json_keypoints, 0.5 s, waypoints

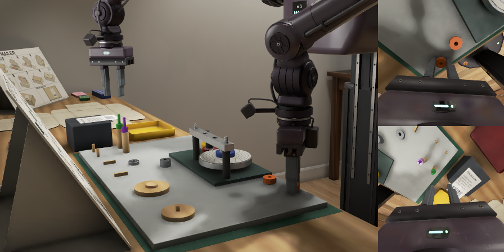R 556 -296 163, 0 0 -100, 71 -70 0, 32. L 345 222 28, 0 0 -100, -70 -71 0, 26. Base. Camera 862 902 342, -39 -89 -23, -91 41 -3
{"right": {"points": [555.5, -296.1, 283.5, 537.0, -277.9, 163.5, 574.1, -314.7, 163.5]}, "left": {"points": [345.7, 221.2, 148.1, 329.0, 205.1, 28.1, 361.7, 238.1, 28.1]}, "base": [0.0, 0.0, 0.000]}

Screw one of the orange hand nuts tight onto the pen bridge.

{"right": {"points": [555.3, -295.7, 283.7, 536.8, -277.5, 163.6, 573.9, -314.3, 163.7]}, "left": {"points": [361.7, 202.2, 183.5, 349.2, 190.0, 63.5, 373.7, 214.7, 63.5]}, "base": [-0.2, -0.1, 0.000]}
